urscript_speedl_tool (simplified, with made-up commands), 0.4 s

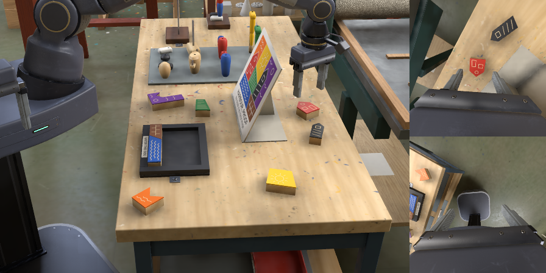R -375 515 804, 0 100 0, -79 0 -61, 110. L 268 663 1243, 0 100 0, -84 0 -54, 69. Base. Camera 743, 0 55 84, 100 0 0

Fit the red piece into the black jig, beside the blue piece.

right: speedl(in_tool([0.000, 0.000, 0.000, 0.00, 0.00, 0.00]), a=5)
right: rq_move(0)
left: speedl(in_tool([-0.001, -0.004, 0.062, 0.00, 0.00, 0.00]), a=5)
left: rq_move(96)
set_base([0.000, 0.000, 0.000])
